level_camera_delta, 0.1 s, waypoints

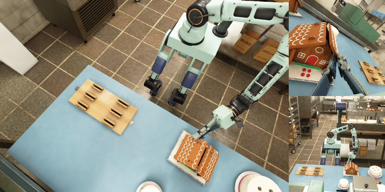R 286 711 97, -78 31 -55, -55 -76 35, 6. Base. Camera 819, 5 92 39, 100 -5 0

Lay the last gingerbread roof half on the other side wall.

R504505497499499500494 B500499500
